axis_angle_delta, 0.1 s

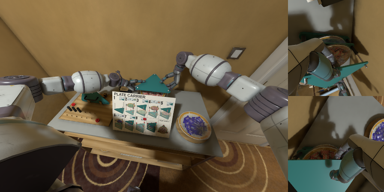R 766 114 205, -21 76 -62, 10 -62 -78, 32, tips 22 31 153, 30 84 155, 6 84 155. L 732 281 193, 53 -83 17, -10 13 99, 1, tips 21 -47 154, 30 -68 154, 6 -68 154. Base. Head 22 46. Camera 120 31 708, 65 26 -72, 37 -93 0

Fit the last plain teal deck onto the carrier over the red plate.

right position: -0.1 0.6 0.1; rotation: 0.98 -0.16 0.11 0.1; gripper: 3.2; thumb: 0.0 0.0 0.0; index: 0.0 0.0 0.0
left position: 0.0 0.0 0.0; rotation: -1.00 0.03 0.04 0.1; gripper: 0.0; thumb: 0.1 -2.1 -0.7; index: 0.0 1.2 -0.5; middle: 0.1 0.9 -0.4
base: 0.0 0.0 0.0
